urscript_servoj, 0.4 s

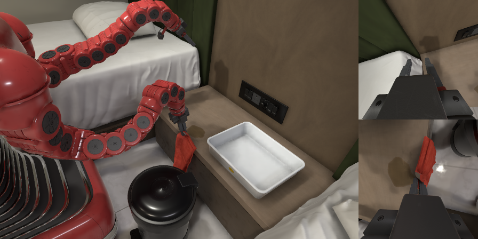R joints -48 14 37 19 52 -38 115, 651 -73 331, 24 -3 -97, -97 0 -24, 3. L joints 31 34 -20 8 -6 -29 -1, 858 200 637, 73 9 -68, -9 -97 -23, 36. Torso joints 95. Camera 186 -735 1043, 43 66 -62, 84 -54 2
servoj([-0.8416, 0.2435, 0.6376, 0.3237, 0.9107, -0.6630, 2.0099]) # right
rq_move(245) # right
servoj([0.5445, 0.5924, -0.3551, 0.1433, -0.1107, -0.5048, -0.0194]) # left
rq_move(140) # left
set_torso([0.095])

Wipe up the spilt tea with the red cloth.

servoj([-0.7926, 0.2472, 0.5894, 0.3271, 0.8340, -0.6355, 1.9939]) # right
rq_move(255) # right
servoj([0.5435, 0.5927, -0.3542, 0.1420, -0.1099, -0.5036, -0.0193]) # left
